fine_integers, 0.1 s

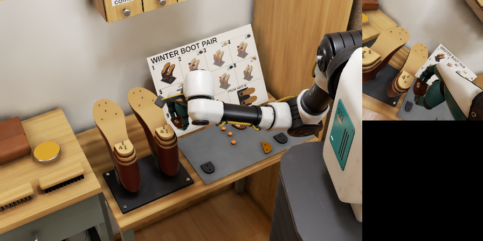R 357 -416 991, 0 0 -100, 38 -92 0, 43, tips 15 17 124, 23 76 125, 6 76 125, -10 41 61, -21 40 55. Base. Camera 368 581 1912, -1 -73 -68, -100 6 -4
35726,-41648,99130,-30808,-6147,54,4346,1493,1750,12406,2335,7598,12498,635,7595,12512,-1022,4080,6056,-2130,3994,5486,0,0,0

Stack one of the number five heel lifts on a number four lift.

39600,-40927,100493,-30728,-6524,57,2865,1512,2264,12337,2351,7422,12510,633,7397,12489,-1046,4112,6050,-2085,3986,5470,2,0,-2
